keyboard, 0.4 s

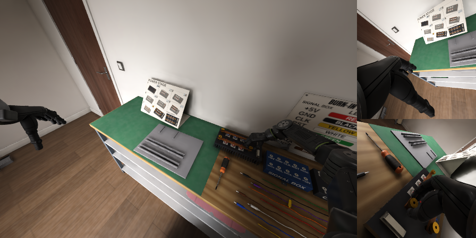R 427 582 423, 0 100 0, -94 0 34, 24, tips 12 21 104, 20 58 106, 6 58 106, -8 34 56, -18 33 50. L -377 260 241, 0 100 0, 13 0 -99, 81, tips 13 10 103, 18 -89 104, 3 -90 105, -11 -90 102, -24 -88 86. Base. Camera 664, 0 65 76, 100 0 0

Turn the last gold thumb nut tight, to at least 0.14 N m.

R> x10 thumb 0 3 1 index 0 -6 0 middle 0 -6 0 L> w1
